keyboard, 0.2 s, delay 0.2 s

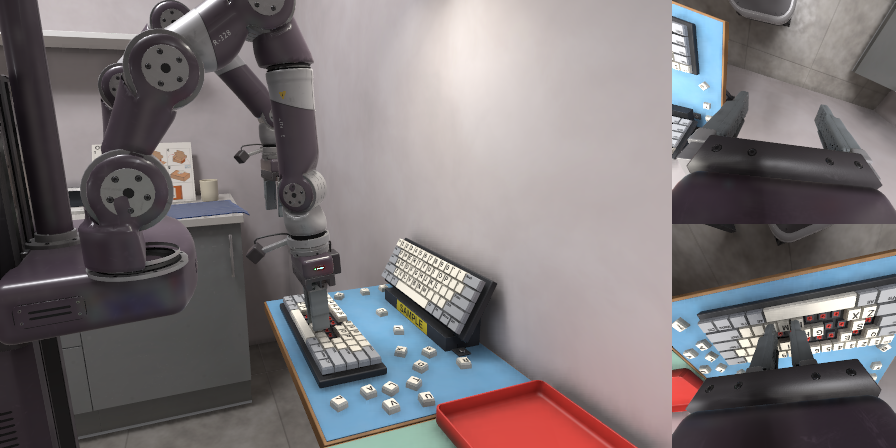R -36 318 669, 8 100 3, -32 0 95, 21. L -149 192 1032, 0 100 0, -44 0 90, 94. Base. Camera 369, 0 22 98, 100 2 0

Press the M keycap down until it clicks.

R> r1 s2 j1 L> a1
